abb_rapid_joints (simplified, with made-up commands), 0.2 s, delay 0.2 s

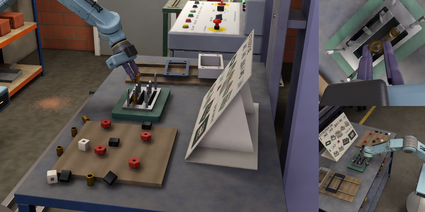R joints -36 47 -28 86 -30 30 62, 718 126 107, 55 -32 -77, -51 -86 -1, 16. Torso joints 503. Base. Camera 1021 -1163 615, -16 89 -43, 98 17 0
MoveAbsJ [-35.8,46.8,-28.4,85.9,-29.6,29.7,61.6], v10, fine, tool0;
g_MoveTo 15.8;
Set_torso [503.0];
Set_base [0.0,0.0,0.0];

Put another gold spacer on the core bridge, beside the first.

MoveAbsJ [-37.6,48.6,-30.9,86.5,-30.3,27.8,64.1], v60, fine, tool0;
g_MoveTo 0.0;
Set_base [0.0,0.1,0.0];
